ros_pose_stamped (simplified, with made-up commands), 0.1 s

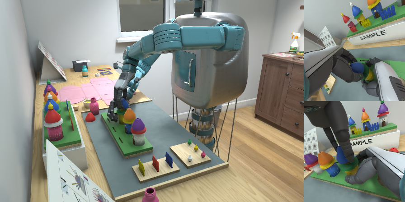R 494 84 62, 0 86 -50, 100 0 0, 50, tips 15 14 124, 21 79 126, 4 79 125. L 495 85 125, 1 4 -100, -65 -76 -4, 40, tips 16 -18 124, 21 -73 125, 4 -74 125. Base. Camera 753 1012 520, -37 -85 -37, -92 40 -1
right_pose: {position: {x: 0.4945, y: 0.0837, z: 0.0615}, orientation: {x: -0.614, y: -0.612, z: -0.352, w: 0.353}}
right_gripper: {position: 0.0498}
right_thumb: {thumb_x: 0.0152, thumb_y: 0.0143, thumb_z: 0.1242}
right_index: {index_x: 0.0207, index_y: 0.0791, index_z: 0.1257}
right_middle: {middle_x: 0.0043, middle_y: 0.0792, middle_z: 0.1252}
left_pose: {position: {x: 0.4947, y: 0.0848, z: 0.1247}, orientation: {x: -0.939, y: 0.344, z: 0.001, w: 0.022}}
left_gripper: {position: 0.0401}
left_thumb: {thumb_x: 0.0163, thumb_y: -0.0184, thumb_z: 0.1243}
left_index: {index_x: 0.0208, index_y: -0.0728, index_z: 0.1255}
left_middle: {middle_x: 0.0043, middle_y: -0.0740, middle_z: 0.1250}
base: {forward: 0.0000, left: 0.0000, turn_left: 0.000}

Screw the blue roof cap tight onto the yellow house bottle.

right_pose: {position: {x: 0.4943, y: 0.0838, z: 0.0617}, orientation: {x: -0.614, y: -0.612, z: -0.352, w: 0.353}}
right_gripper: {position: 0.0496}
right_thumb: {thumb_x: 0.0149, thumb_y: 0.0141, thumb_z: 0.1242}
right_index: {index_x: 0.0208, index_y: 0.0786, index_z: 0.1257}
right_middle: {middle_x: 0.0043, middle_y: 0.0790, middle_z: 0.1252}
left_pose: {position: {x: 0.4941, y: 0.0845, z: 0.1269}, orientation: {x: -0.938, y: 0.344, z: 0.000, w: 0.028}}
left_gripper: {position: 0.0252}
left_thumb: {thumb_x: 0.0163, thumb_y: -0.0335, thumb_z: 0.1213}
left_index: {index_x: 0.0203, index_y: -0.0623, index_z: 0.1235}
left_middle: {middle_x: 0.0051, middle_y: -0.0675, middle_z: 0.1230}
